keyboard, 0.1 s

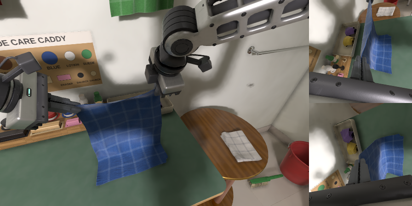R 9 234 373, -17 85 49, 28 52 -81, 2. L -203 237 296, 48 67 56, 28 48 -83, 2. Base. Head -10 37. Camera 1264, 0 60 80, 100 0 0

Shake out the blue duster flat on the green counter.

R> a3 f7 w8 L> a2 f8 w8
